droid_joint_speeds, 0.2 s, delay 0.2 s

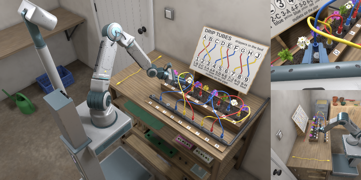R joints -29 40 -42 127 -142 32 9, 591 -183 151, 63 -64 -45, -71 -70 0, 12. Torso joints 574. Base. Camera -359 -851 1149, 46 57 -68, 72 -69 -9

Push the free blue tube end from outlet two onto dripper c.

[0.07, 0.14, 0.10, -0.02, -0.01, 0.10, 0.10, 1.00, 0.000, 0.000, 0.000, 0.00]
